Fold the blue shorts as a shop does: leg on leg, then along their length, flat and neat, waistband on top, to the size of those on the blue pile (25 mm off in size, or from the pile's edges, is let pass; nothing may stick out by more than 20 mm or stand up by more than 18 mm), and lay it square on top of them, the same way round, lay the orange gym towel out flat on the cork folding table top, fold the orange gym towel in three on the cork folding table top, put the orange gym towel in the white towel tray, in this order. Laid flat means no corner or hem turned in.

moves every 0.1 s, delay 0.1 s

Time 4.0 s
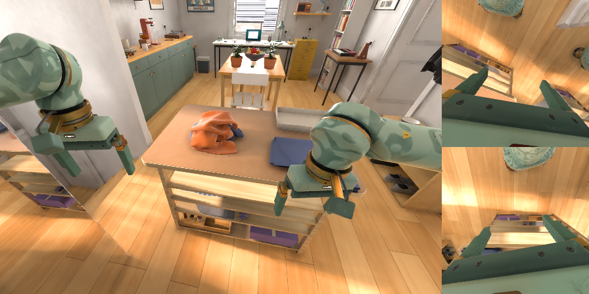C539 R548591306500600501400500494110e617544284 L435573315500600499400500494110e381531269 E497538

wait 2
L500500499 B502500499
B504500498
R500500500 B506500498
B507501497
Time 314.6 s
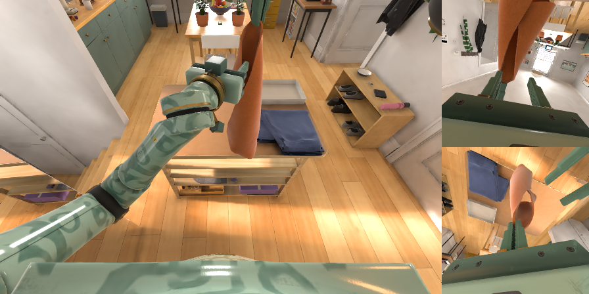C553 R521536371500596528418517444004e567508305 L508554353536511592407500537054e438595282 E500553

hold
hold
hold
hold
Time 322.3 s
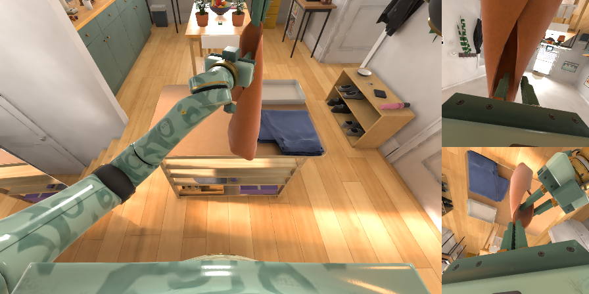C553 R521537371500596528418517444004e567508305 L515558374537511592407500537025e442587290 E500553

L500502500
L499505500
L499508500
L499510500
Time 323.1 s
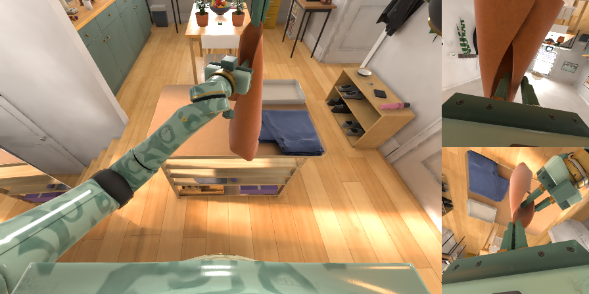C553 R521537371500596528418517444004e567508305 L514564374537511592407500537025e441590287 E500553

L498513502
L498513501
L498513501
L499513501
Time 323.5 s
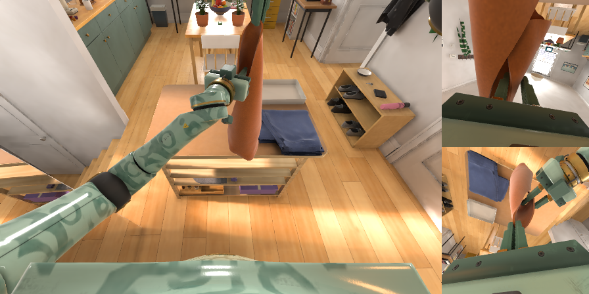C553 R521536371500596528418517444004e567508305 L514570375537511592407500537025e439591286 E500553

L499513501
L499513501
L498513502
L498513501
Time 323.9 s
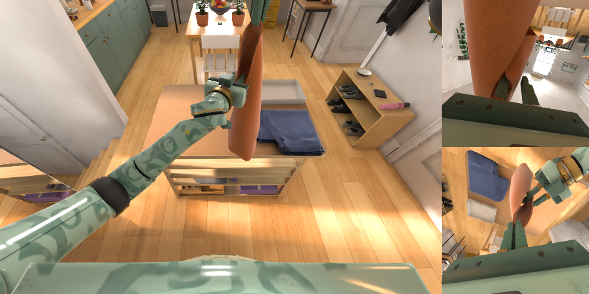C553 R521536371500596528418517444004e567508305 L513576376537511592407500537025e439593284 E500553

L499512501
L499510501
L499507500
L499504500
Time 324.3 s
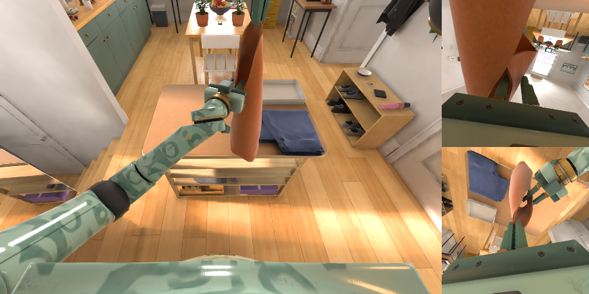C553 R521536371500596528418517444004e567508305 L513582377537511592407500537025e438595282 E500553

L500502500
hold
hold
hold
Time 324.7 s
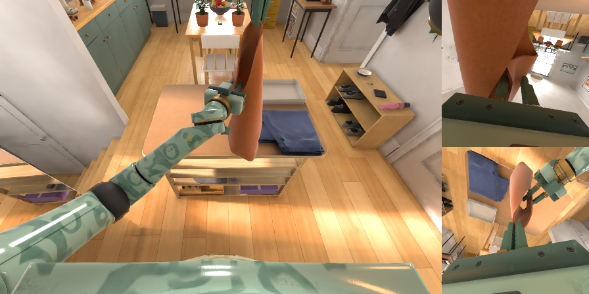C553 R521536371500596528418517444004e567508305 L512583377537511592407500537025e438595282 E500553

hold
hold
hold
hold
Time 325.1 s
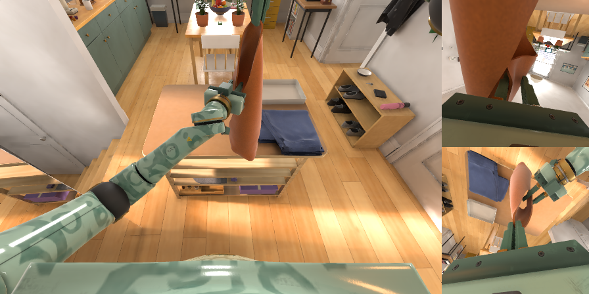C553 R521536371500596528418517444004e567508305 L512583377537511592407500537025e438595282 E500553

hold
hold
hold
hold
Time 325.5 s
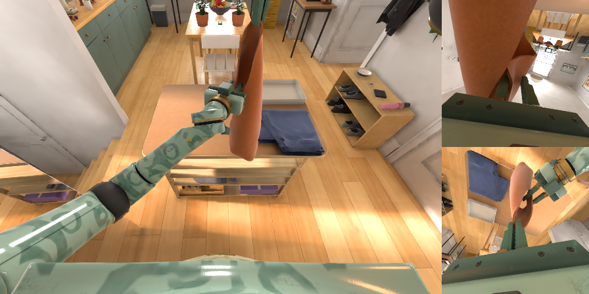C553 R521536371500596528418517444004e567508305 L512583377537511592407500537025e438595282 E500553

hold
hold
hold
hold
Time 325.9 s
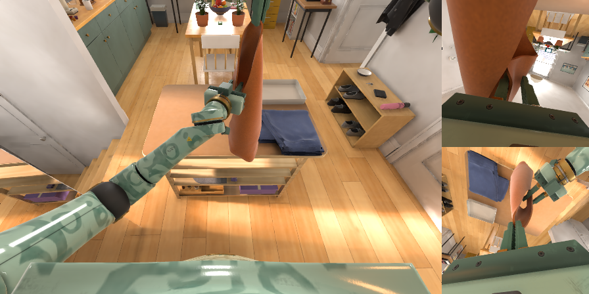C553 R521536371500596528418517444004e567508305 L512583377537511592407500537025e438595282 E500553

hold
hold
L499500500500500500497
L497500501500500500504
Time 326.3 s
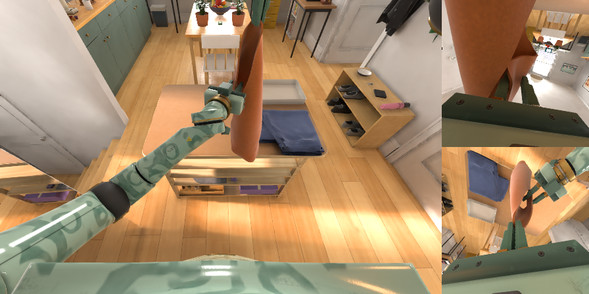C553 R521536371500596528418517444004e567508305 L512583377537511592407500537025e438595282 E500553

L496500503500500500506
L495501503500500500506e494497503
L494501503
L494501504
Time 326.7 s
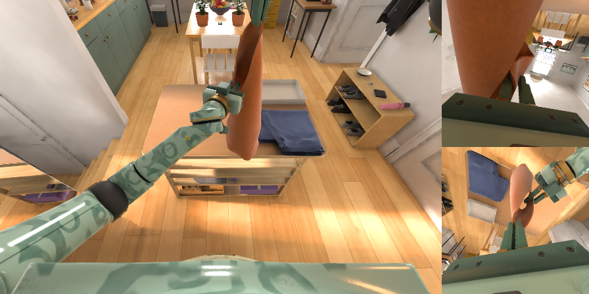C553 R521536371500596528418517444004e567508305 L511583378536511592407500537015e437594283 E500553

L494501504
L494502503501500500497
L493503503
L493504503500500500500
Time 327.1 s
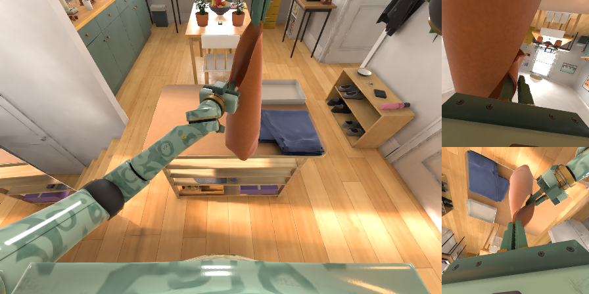C553 R521536371500596528418517444004e567508305 L508584380537510592407500537012e435594283 E500553

L494503503
L496502502
L497502501
hold
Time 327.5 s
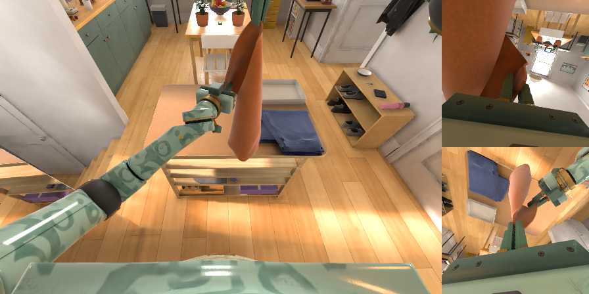C553 R521536371500596528418517444004e567508305 L506586381537510592407500537012e433594283 E500553

L499500500
hold
hold
hold
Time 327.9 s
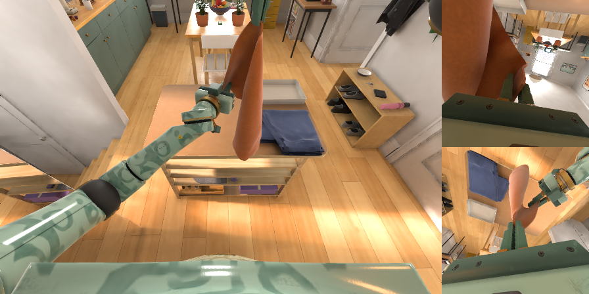C553 R521536371500596528418517444004e567508305 L505586382537510592407500537012e433594283 E500553

hold
hold
hold
hold
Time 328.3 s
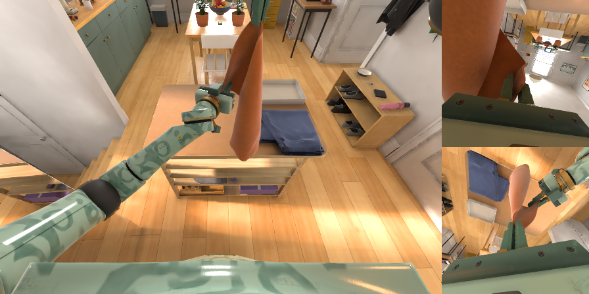C553 R521536371500596528418517444004e567508305 L505586382537510592407500537012e433594283 E500553

hold
hold
hold
hold
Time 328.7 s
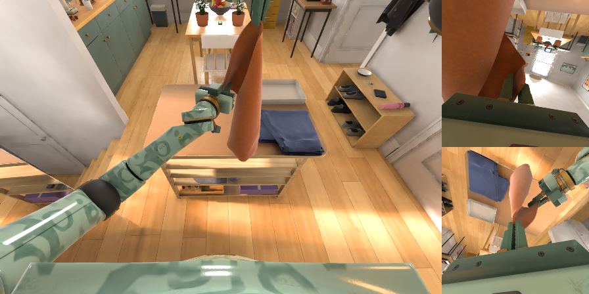C553 R521536371500596528418517444004e567508305 L505586382537510592407500537012e433594283 E500553

hold
hold
hold
hold
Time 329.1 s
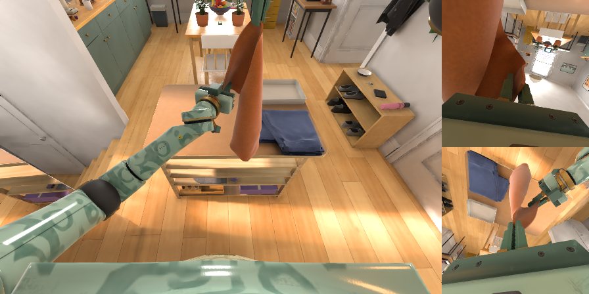C553 R521536371500596528418517444004e567508305 L505586382537510592407500537012e433594283 E500553

hold
L500500499
L499500498
L499500497
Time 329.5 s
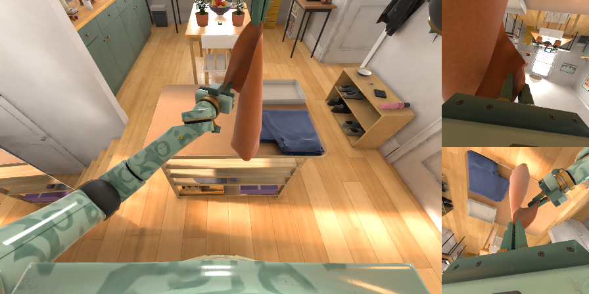C553 R521536371500596528418517444004e567508305 L505586381537510592407500537012e433594283 E500553

L498501496
L497502494
L497503494
L497503494
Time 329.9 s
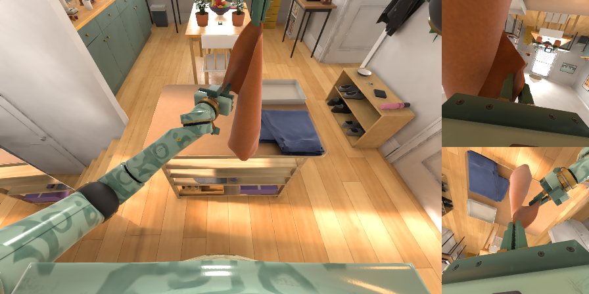C553 R521536371500596528418517444004e567508305 L504587380537510592407500537012e432595281 E500553

L497502493
L497502493
L497502494
L497502495
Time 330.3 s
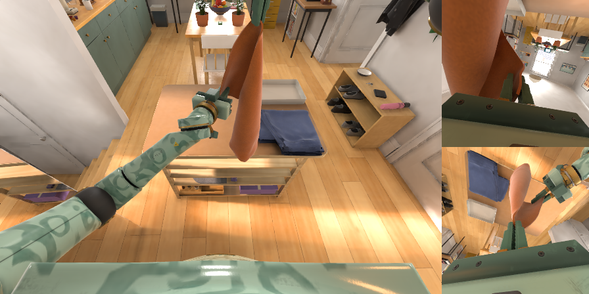C553 R521536371500596528418517444004e567508305 L503588377537511592407500537012e430596279 E500553

L498502496
L499501497
hold
hold
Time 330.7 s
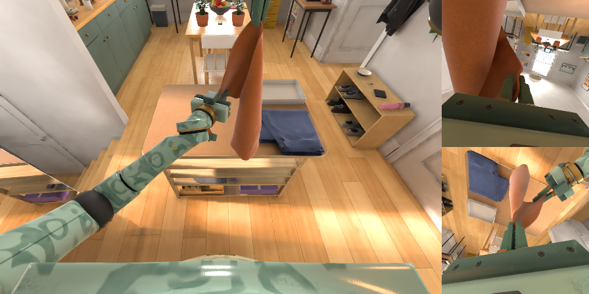C553 R521536371500596528418517444004e567508305 L502589375537510592407500537012e429597278 E500553

hold
hold
hold
hold
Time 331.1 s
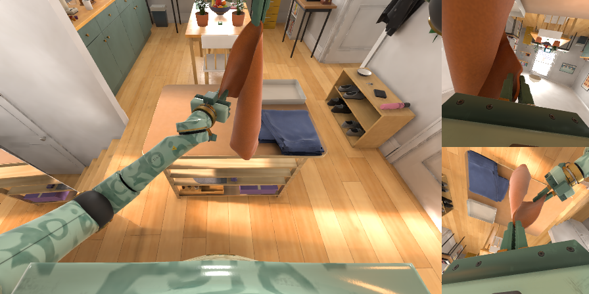C553 R521536371500596528418517444004e567508305 L502589375537510592407500537012e429597278 E500553

hold
hold
hold
hold
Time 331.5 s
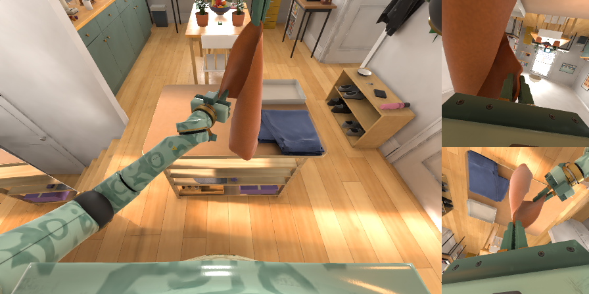C553 R521536371500596528418517444004e567508305 L502589375537510592407500537012e429597278 E500553

hold
L499497498500500500510
L499494497
L497494493
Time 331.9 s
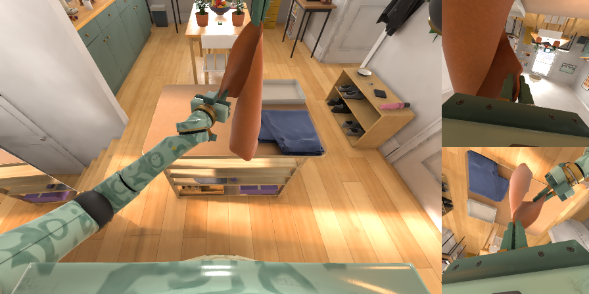C553 R521536371500596528418517444004e567508305 L502589375537511592407500537013e429597277 E500553

L495495488
L493496483e488503492
L491497481e486503490
L494498487
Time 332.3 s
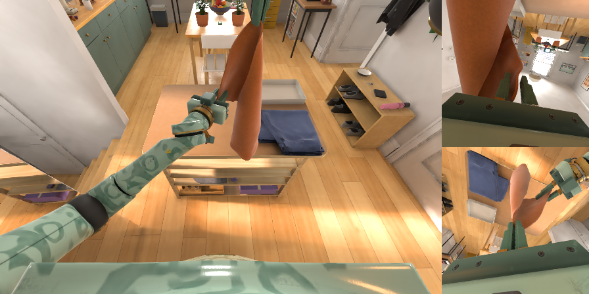C553 R521536371500596528418516444004e567508305 L500587370537511592407500537022e426598275 E500553

L498499495
hold
hold
hold
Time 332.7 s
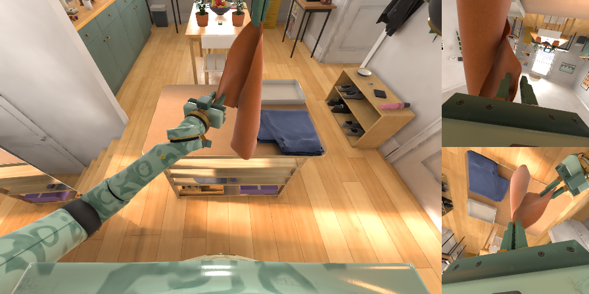C553 R521537371500596528418517444004e567508305 L499587367537511592407500537022e423599273 E500553

hold
hold
hold
hold
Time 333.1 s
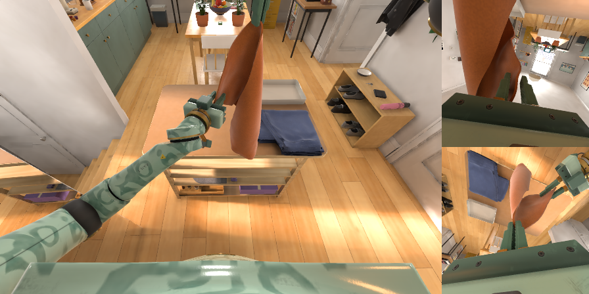C553 R521537371500596528418517444004e567508305 L499587367537511592407500537022e424599273 E500553

hold
hold
hold
hold
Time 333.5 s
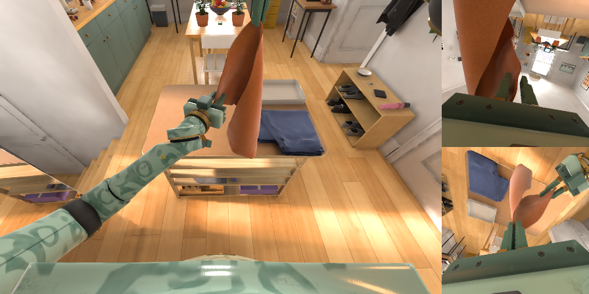C553 R521537371500596528418517444004e567508305 L499587367537511592407500537022e424599273 E500553

hold
hold
hold
L501499499500500500495
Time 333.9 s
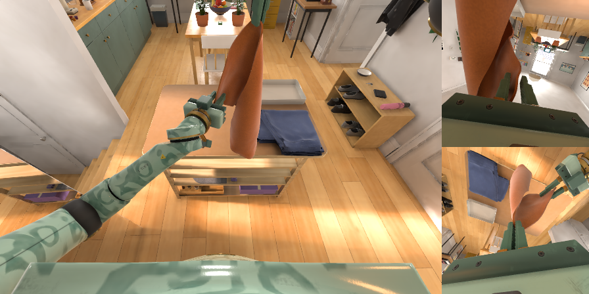C553 R521537371500596528418517444004e567508305 L499587367537511592407500537022e424599273 E500553

L501498500500500500489
L501498500
L501498500500500500497
L501498500
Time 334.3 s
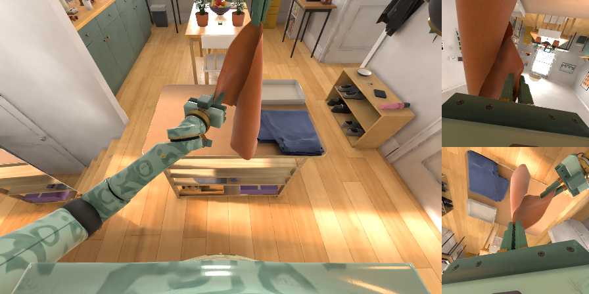C553 R521537371500596528418517444004e567508305 L499586367537511592407500537011e424599274 E500553

L501498500500500500495
L501498500
L501498500
hold
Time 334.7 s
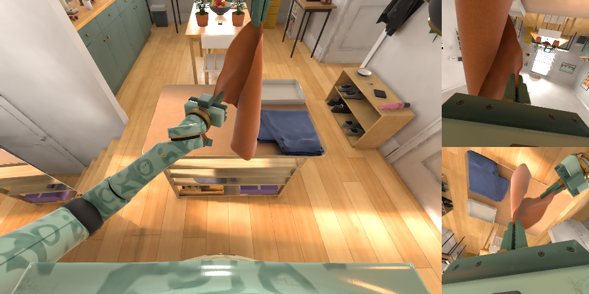C553 R521537371500596528418517444004e567508305 L499586367537511592407500537003e424599274 E500553

hold
hold
hold
hold
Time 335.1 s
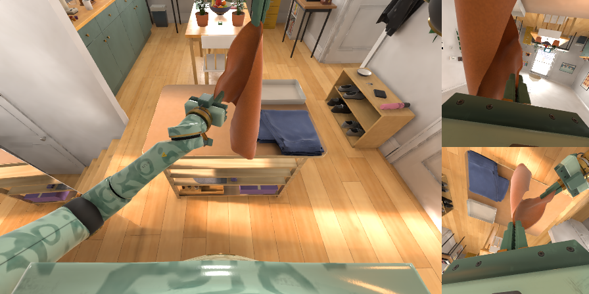C553 R521537371500596528418517444004e567508305 L500586368537511592407500537003e424599274 E500553

hold
R500499497 L497498498499501502500
R500499495500499501500 L494496496498503504500
R500500492499497501500 L490494494497505506500
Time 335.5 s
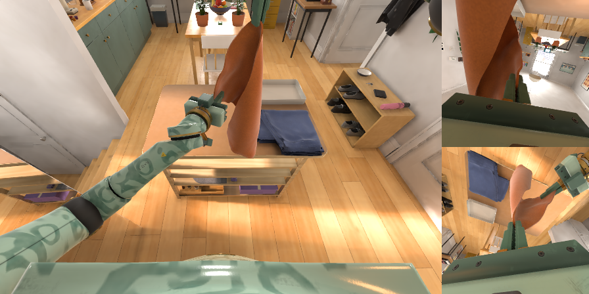C553 R521537370500596528418517445004e567508305 L499585367537512592407499537003e423598275 E500553

R501502489499496501500 L485493492496506508500
R501503488500496501500 L484492492496507509500
R501503488500496501500 L484492492495508510500
R501504488499496501500 L485493491495508510500
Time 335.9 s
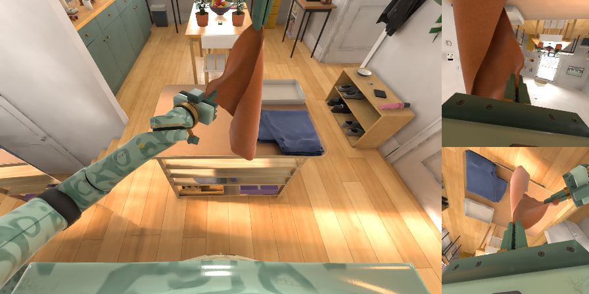C553 R522537367498596528421515440004e573509304 L493582364543521588411492545003e412591278 E500553

R501505488499496501500 L485495491495508510500
R501506489500496501500 L486497492494508510500
R501507490500495502500 L488497492494508510500
R501507491499495502500 L489499493495508511500
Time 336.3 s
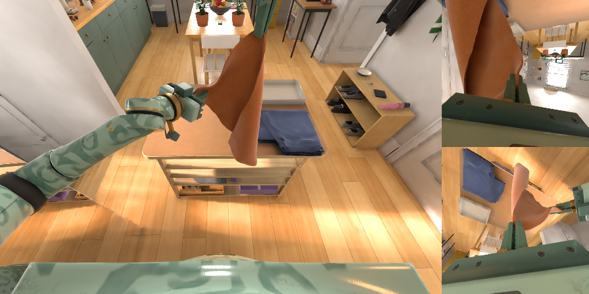C553 R522540362494596527425514436004e579511304 L487580361548534581419483556003e400580281 E500553

R501507491499496501500 L489501493495508511500
R501509491500496501500 L490502492495508510500
R501511491500495501500 L490502492495508510500
R501513491499495501500 L491502492495508510500
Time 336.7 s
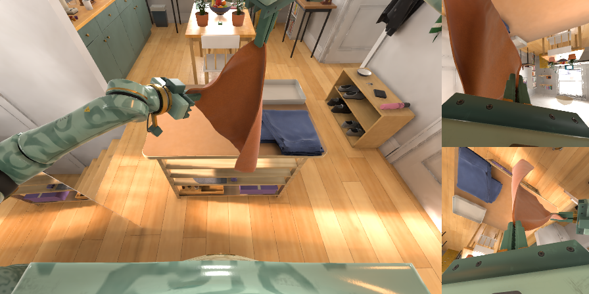C553 R522543358491596527429512431004e584514304 L482581357551548572429476566003e393569282 E500553

R501514492499496501500 L491502492494508510500
R501515493500496501500 L492502493494508510500
R501516493500496501500 L493503494495508511500
R501516494500496502500 L493502495495508511500
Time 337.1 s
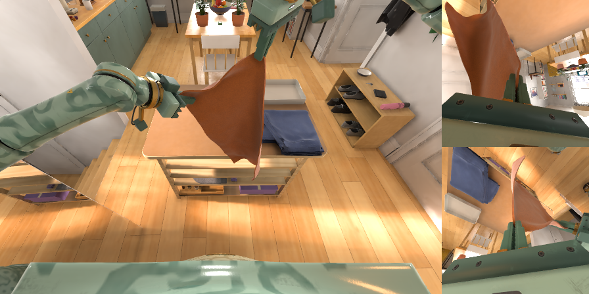C553 R523550355487596526434511426004e588519304 L478582354551561561441473576003e390561284 E500553

R501515495500495502500 L494502495495507510500
R501516495499495501500 L495503496495508510500
R501516496499496501500 L495503497495508510500
R501516497500496501500 L495503498494507510500
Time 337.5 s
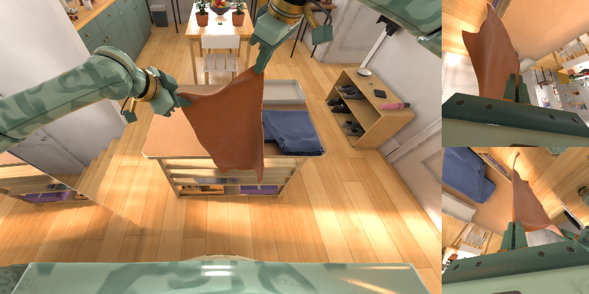C553 R523557353484596524439509421004e592525303 L475583352547572550455471584003e390555286 E500553

R501515497500495501500 L495504498495507510500
R501516497500495501500 L496505498495508510500
R501517497500496501500 L496506498495508510500
R500517497500496501500 L496506498495507510500
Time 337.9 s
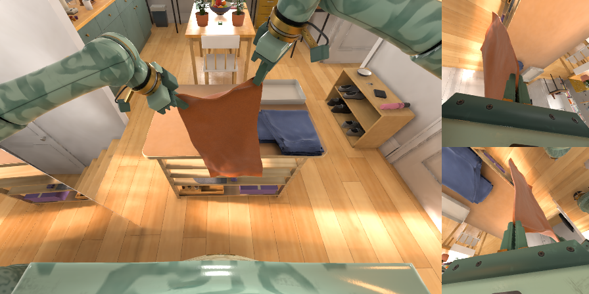C553 R524564352480595523444508417004e594530303 L473585352541582539469472591003e392551290 E500553

R500517497500496501500 L496506498495507511500
R501516498500496501500 L497507498495507510500
R501514499499496501500 L497505499496506508500
R500510499 L498504499497505506500
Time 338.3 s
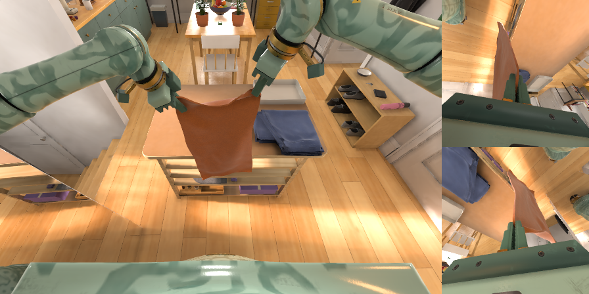C553 R524572351478595521449507414004e597535302 L471588351532591528483476596003e396548293 E500553

R500506499500499501500 L499502499498503504500
hold
hold
hold
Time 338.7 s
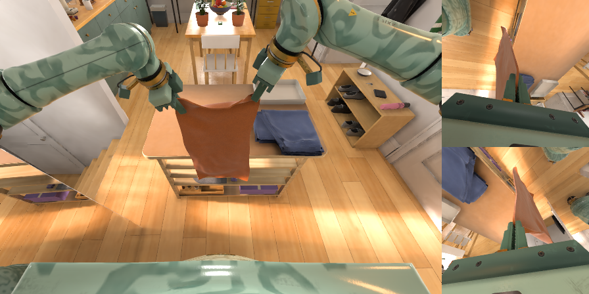C553 R524575351476595520451506413004e597538302 L471589351528593524489479597003e398547295 E500553

hold
hold
hold
hold
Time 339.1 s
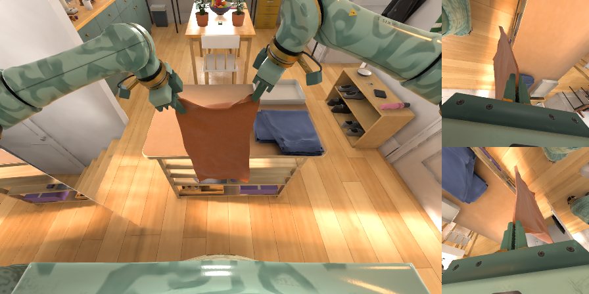C553 R524575351476595520451506413004e597538302 L471589351528593524489479597003e399547295 E500553

hold
hold
hold
hold
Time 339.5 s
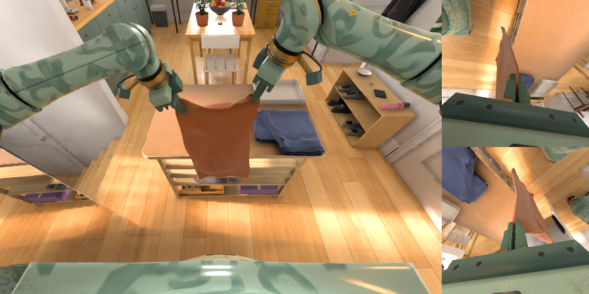C553 R524575351476595520451506413004e597538302 L471589351528593524489479597003e398547295 E500553

hold
hold
hold
hold
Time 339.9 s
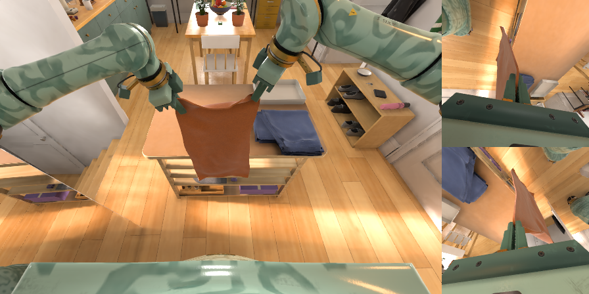C553 R524575351476595520451506413004e597538302 L471589351528593524489479597003e398547295 E500553

hold
hold
hold
hold
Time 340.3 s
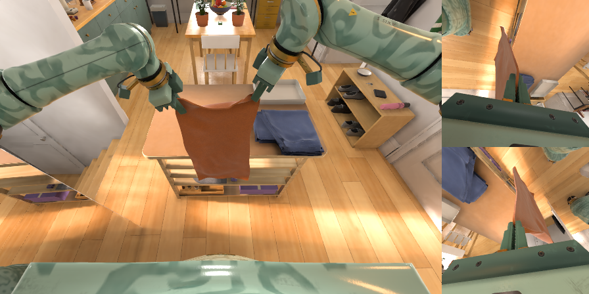C553 R524575351476595520451506413004e597538302 L471589351528593524489479597003e398547295 E500553

hold
hold
hold
hold
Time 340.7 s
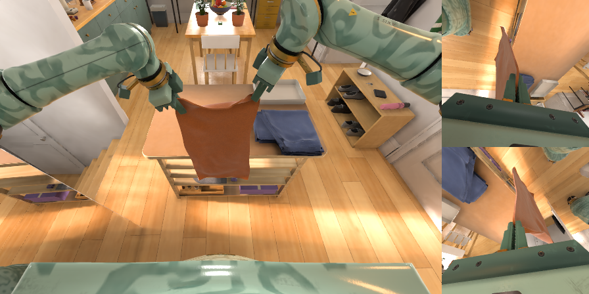C553 R524575351476595520451506413004e597538302 L471589351528593524489479597003e398547295 E500553

hold
hold
hold
hold
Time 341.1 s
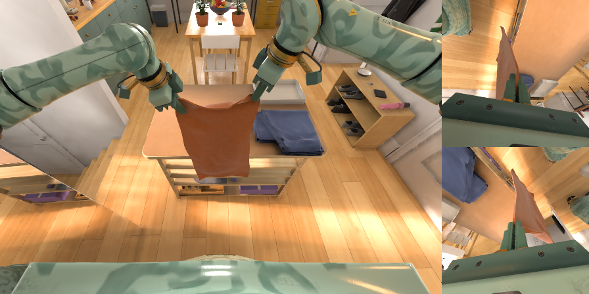C553 R524575351476595520451506413004e597538302 L471589351528593524489479597003e398547295 E500553

R500501499 L500501499
R500504500e499507501 L500504500e499502501
R500508500e499512502 L500508500e499506501
R500512500e500515502 L499512500e499512502
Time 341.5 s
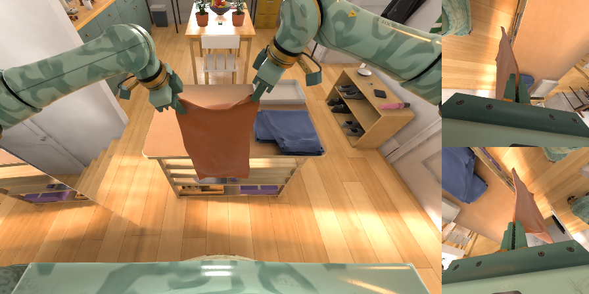C553 R524575351476595520451506413004e597538302 L471589351528593524489479597003e398547295 E500553

R500516499e501518502 L500515500e499517502
R500520499e501522503 L500520499e499521503
R500523500e501524503 L500523500e499523503
R501527500e501527503 L500527500e499525502
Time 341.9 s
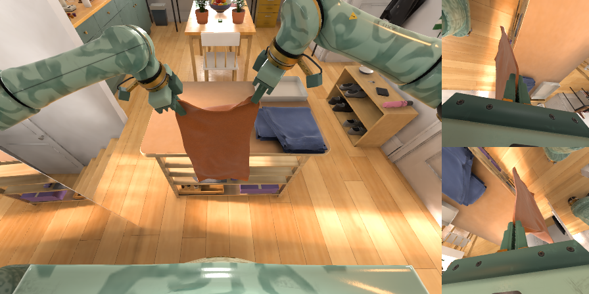C553 R524576349476595520451506413004e597539301 L471590349528593524489479597003e398547294 E500553

R501523500e501524503 L500523500e499522502
R500518499e501520503 L500518499e498519503
R500517499e501519504 L499518499e498519503
R500520500e501521504 L499520499e498520503
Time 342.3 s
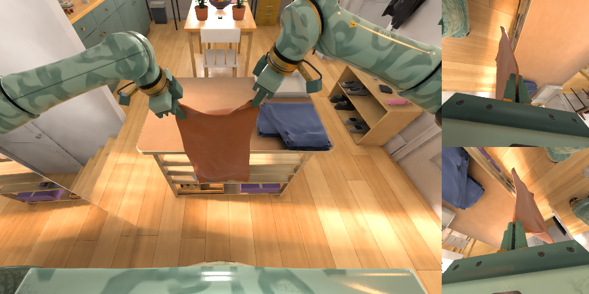C553 R524577347476595520451506413004e598541300 L471591347528593524489479597003e397548293 E500553

R500521500e501522504 L500521500e499521504
R500519500e501521504 L500519500e499521504
R500518499e501521504 L500518499e499520504
R500518499e501520504 L500518499e499519504
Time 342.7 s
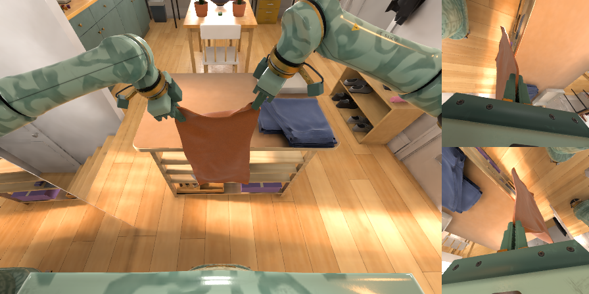C553 R524578345476595520451506413004e599542299 L471591344528593524489479597003e396548292 E500553

R500518499499499500500e501520505 L500519499e499519504
R500518500e501520505 L500519500499501500500e498519505
R500520500e502522505 L500520500e498521505
R500520499e502523505 L500520499e498521505
